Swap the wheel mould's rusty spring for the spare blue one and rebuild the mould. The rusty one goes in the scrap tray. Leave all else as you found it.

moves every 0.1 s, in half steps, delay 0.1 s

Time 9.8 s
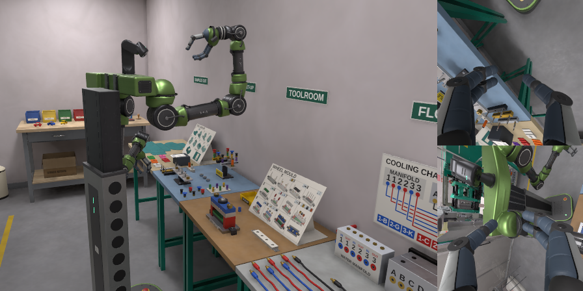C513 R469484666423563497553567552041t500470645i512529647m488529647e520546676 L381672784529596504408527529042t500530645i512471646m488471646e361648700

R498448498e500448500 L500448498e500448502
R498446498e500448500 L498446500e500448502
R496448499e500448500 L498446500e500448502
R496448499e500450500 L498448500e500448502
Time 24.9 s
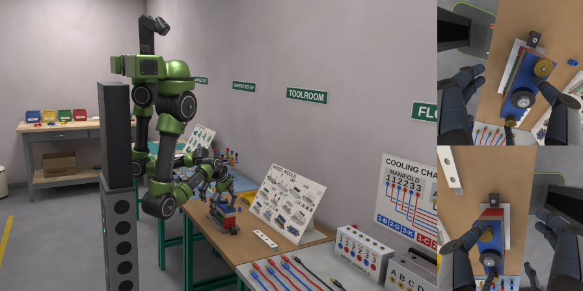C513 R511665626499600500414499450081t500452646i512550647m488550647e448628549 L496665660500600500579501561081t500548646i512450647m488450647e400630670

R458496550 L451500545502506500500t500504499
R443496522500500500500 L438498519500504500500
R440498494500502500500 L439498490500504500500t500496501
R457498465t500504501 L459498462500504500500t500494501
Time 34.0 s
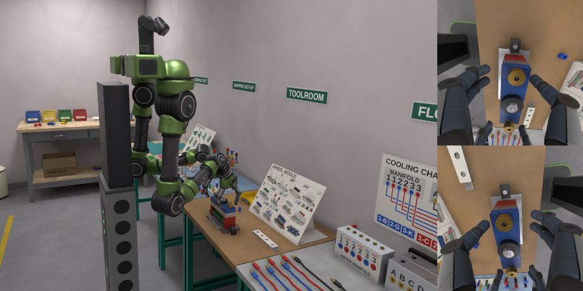C513 R516664635500600500409500458063t500459646i512540647m488539647e454630558 L500665670500600500591500542062t500540646i512462647m488460647e401630668

Rt500512500i500488500m500489500 L509498505t500489500i500510500m500512500
Rt500505499i500497499m500497500 Lt500491498i500507499m500507499
Rt500516495i500488497m500487497 Lt500497500i500503500m500503500
Rt500506498i500496499m500496499 Lt500491498i500507499m500507499
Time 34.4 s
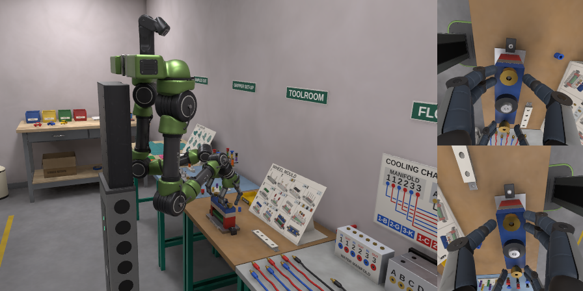C513 R517664635500600500409500458041t500470645i512529646m488529646e454630559 L501664670500600500591500542041t500529645i512471646m488470647e402630668

Rt500516496i500487498m500488498 Lt500482494i500515496m500515496
Rt500500502i500498501m500498501 Lt500496501i500504500m500505500
Rt500500502i500498501m500498501 Lt500505502i500502501m500503501
Rt500494503i500498502m500503502 Lt500503502i500499501m500498501
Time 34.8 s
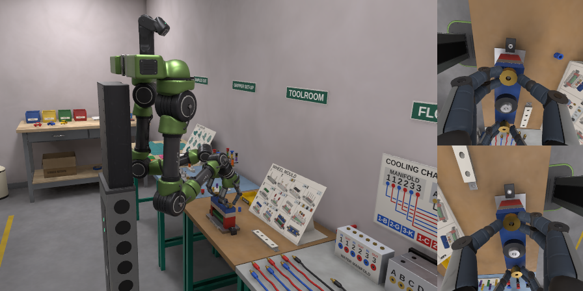C513 R518664635500600500409500458027t500478644i512522646m488522646e454630559 L501665671500600500591500542027t500522645i512478646m488478646e402630668

Ri500497501 Lt500493498i500505499m500505499
Ri500496500 Lt500486495i500509497m500509497
Rt500498500i500495500m500501500 Lt500497501i500503501m500503501
Ri500495500 Lt500500501i500499501m500500501
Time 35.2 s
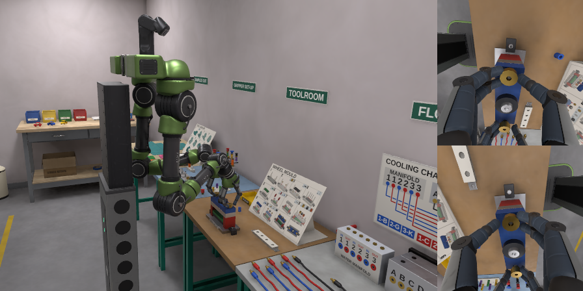C513 R517664635500600500409500458030t500474646i512519647m488524647e454630559 L501665670500600500591500542022t500520644i512481645m488480646e402630668

Rt500503499i500498499m500497499 Lt500495499i500504499m500505499
Rt500510497i500494497m500492498 L498500498t500488495i500509497m500509497
Rt500515495i500490496m500488497 Lt500487495m500510497
Rt500514495i500490496m500490497 Lt500487495i500510497m500511496
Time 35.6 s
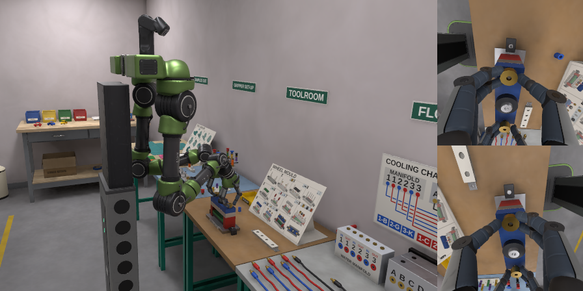C513 R517664635500600500409500458021t500480644i512516646m488519646e454630559 L501665670500600500591500542021t500519644i512481646m488481646e402630668

Rt500509497i500490497m500492498
R498492500500498500500t500506499i500492498m500494498 L498494498500498500500
R498482500500494500500 L498484498500494500500
R497472505500492500500 L499474494500490500500
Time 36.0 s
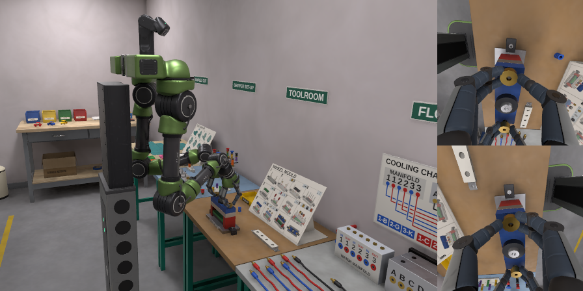C513 R517664635500600500410500456020t500480644i512516646m488519646e454630559 L501664670500600500590500543021t500519644i512482646m488481646e402630668

R492466512500492500500t500508498i500491497m500493498 L504466487500490500500
R488470522500496500500t500510496i500490496m500491497 L508470476500496500500
R482482536502506500500t500511496i500489496m500490497 L516480463500506500500
R483494533500510500500t500507498i500493498m500494499 L514492465500510500500
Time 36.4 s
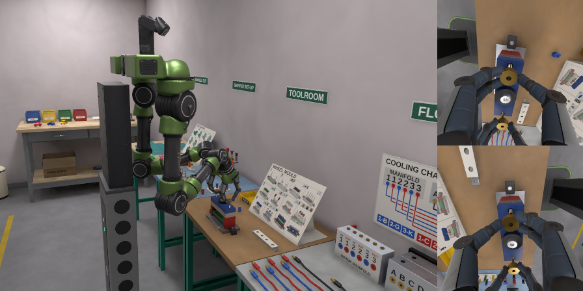C513 R516659638500600500411500455020t500480644i512516646m488519646e456631562 L503659667500600500589500545020t500519644i512482646m488481646e406631668

R488498522t500507498i500492497m500494498 L508498476
R493498509500504500500t500509497i500491496m500492497 L502498489
Rt500510496i500490496m500491497
Rt500511496i500490496
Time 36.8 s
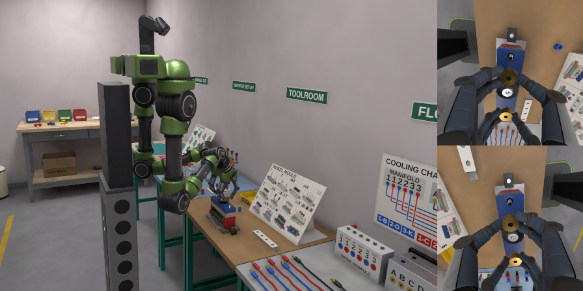C513 R515659641500600500409500458020t500480644i512516646m488518646e458631563 L504659664499600500591501542020t500519644i512482646m488481646e407631668

hold
R498500498 L500500500
R499514496 L500514500
R499530494 L498528502500500498500
R497536494 L496534503
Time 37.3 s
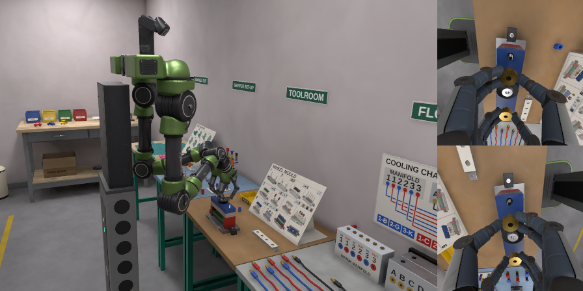C513 R515660641500600500409500458020t500480644i512516646m488518646e457631562 L504660664500600500591500542020t500519644i512482646m488481646e407631668

R497530494 L498530500
R498518498 L498518498
R498508498
hold
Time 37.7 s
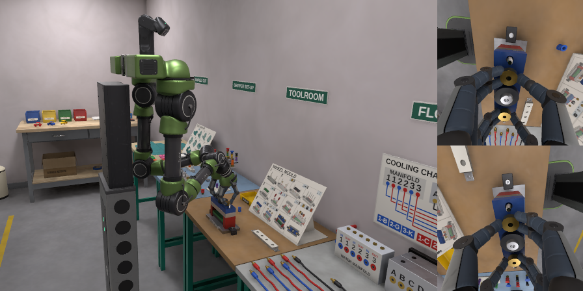C513 R515665640500600500409500458020t500480644i512516646m488518646e457631561 L504665665500600500591500542020t500519644i512482646m488481646e405631668

hold
hold
Rt500506498i500495498m500495498 Lt500494498i500505498m500505498
Rt500500501i500499500m500499500 Lt500501500i500501500m500501500
Rt500498500i500501500m500502500 L498500500t500502500i500498500m500499500
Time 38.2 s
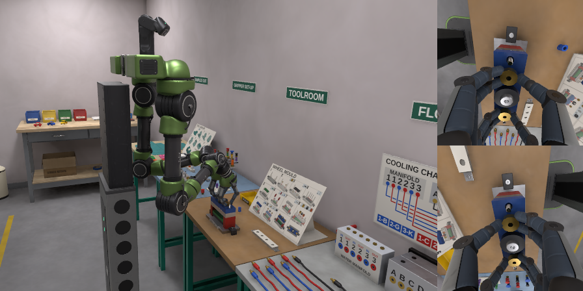C513 R515665640500600500409500458021t500479644i512516646m488519646e456631561 L504665665500600500591500542022t500520644i512481646m488481646e405631668

Rt500497500i500503500m500503500 Lt500502500i500497500m500497500
Rt500497499i500504500m500504500 Lt500503500i500496500m500496500
Rt500492500i500511500m500508500 Lt500508500i500491500m500491500
Rt500484501i500519501m500516501 Lt500517501i500484501m500484501
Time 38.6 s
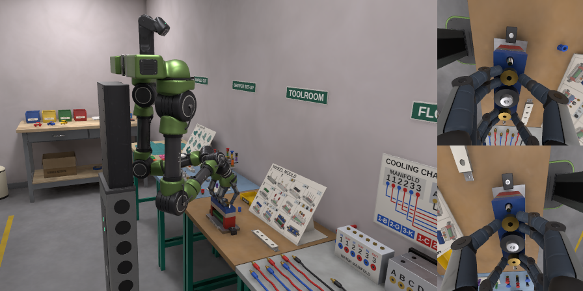C513 R515665640500600500409500458030t500475644i512521646m488523646e456631561 L504666665500600500591500542031t500524644i512477646m488476646e405631668

Rt500479501i500523500m500521500 Lt500521501i500479500m500480500
Rt500485501 Li500484500m500484500
Rm500510500
Rt500497500 Li500496500
